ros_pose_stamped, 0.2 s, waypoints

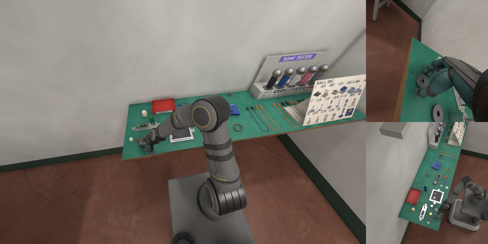R 387 297 792, 0 0 -100, 50 86 0, 43, tips 13 11 105, 20 67 106, 6 67 105. Base. Camera 14 145 1462, 62 -12 -78, -18 -98 0
pose: {position: {x: 0.3869, y: 0.2972, z: 0.7924}, orientation: {x: 0.261, y: 0.965, z: -0.002, w: 0.002}}
gripper: {position: 0.0433}
thumb: {thumb_x: 0.0125, thumb_y: 0.0113, thumb_z: 0.1048}
index: {index_x: 0.0198, index_y: 0.0670, index_z: 0.1057}
middle: {middle_x: 0.0056, middle_y: 0.0674, middle_z: 0.1054}
base: {forward: 0.0000, left: 0.0000, turn_left: 0.000}

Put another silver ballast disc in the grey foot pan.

pose: {position: {x: 0.3867, y: 0.2969, z: 0.7914}, orientation: {x: 0.261, y: 0.965, z: -0.003, w: 0.002}}
gripper: {position: 0.0375}
thumb: {thumb_x: 0.0125, thumb_y: 0.0163, thumb_z: 0.1048}
index: {index_x: 0.0198, index_y: 0.0621, index_z: 0.1057}
middle: {middle_x: 0.0056, middle_y: 0.0625, middle_z: 0.1054}
base: {forward: 0.0001, left: -0.0002, turn_left: 0.000}
